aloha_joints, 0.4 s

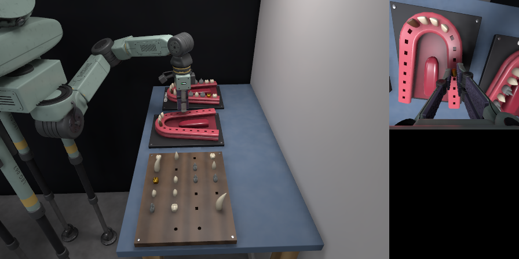R joints -89 106 72 109 68 101 138, 597 227 59, 0 -1 -100, -30 95 -1, 11. Torso joints 569. Camera 770 -622 584, -12 80 -59, 99 14 -1
[-1.557, 1.850, 1.250, 1.897, 1.189, 1.768, 2.407, 0.09, 0.569]

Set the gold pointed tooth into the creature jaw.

[-1.560, 1.841, 1.259, 1.907, 1.199, 1.759, 2.405, 0.00, 0.569]
